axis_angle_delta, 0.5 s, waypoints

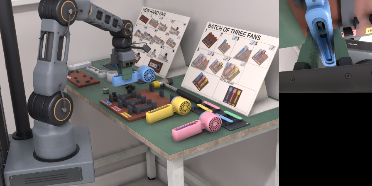R 344 283 120, 1 0 -100, 36 -93 1, 26. Base. Camera 157 -1458 688, 13 93 -35, 99 -16 -6

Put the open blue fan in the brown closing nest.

position: -0.6 2.7 -1.2; rotation: 0.43 0.00 0.90 0.6; gripper: 0.0
base: 0.0 0.0 0.0
